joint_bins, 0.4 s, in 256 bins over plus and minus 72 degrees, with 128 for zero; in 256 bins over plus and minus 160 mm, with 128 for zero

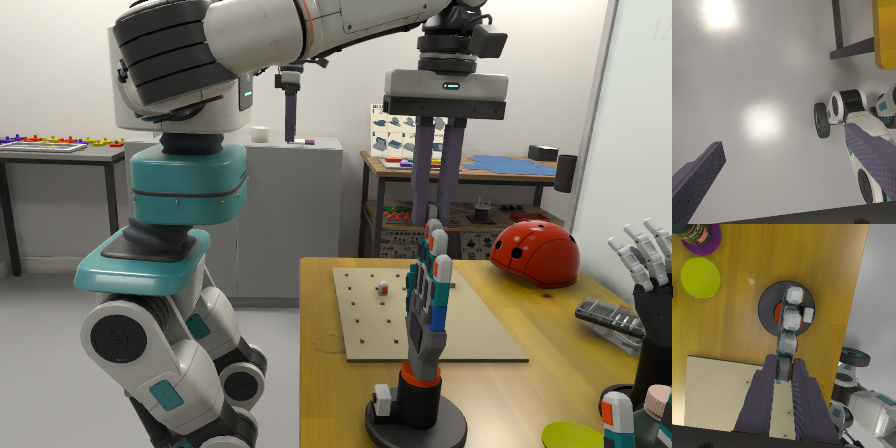R joints 108 73 -89 98 -82 107 -64, 417 -421 277, 0 0 -100, -100 -2 0, 17. L joints 109 101 -75 139 -66 114 -138, 220 381 275, 0 0 -100, 0 -100 0, 128. Torso joints 326. Base. Camera 265 -973 432, 7 95 -29, 100 -5 5

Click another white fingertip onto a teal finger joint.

126 129 127 129 127 126 128 0 128 128 128 128 128 128 128 255 128 128 128 128
